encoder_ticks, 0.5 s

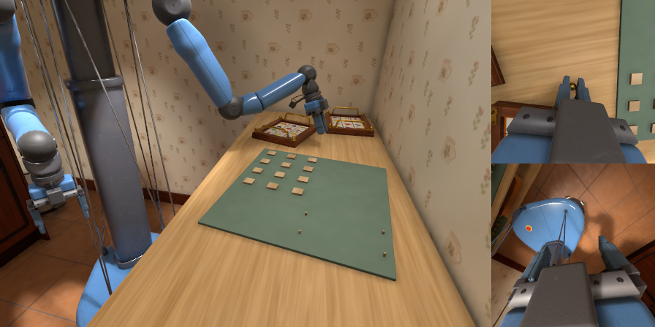R joints -4 -47 136 0 -90 4, 159 -211 755, 0 0 -100, 0 -100 0, 94. L joints 69 23 92 19 -100 -47, 339 688 871, 39 11 -91, 27 -96 0, 15. Torso joints 630. Base. Camera 945 -206 1233, -69 57 -44, 63 77 0
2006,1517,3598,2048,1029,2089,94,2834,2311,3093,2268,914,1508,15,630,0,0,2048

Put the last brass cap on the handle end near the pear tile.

2006,1517,3598,2048,1029,2090,94,2980,2436,2884,2292,949,1354,0,630,0,0,2048
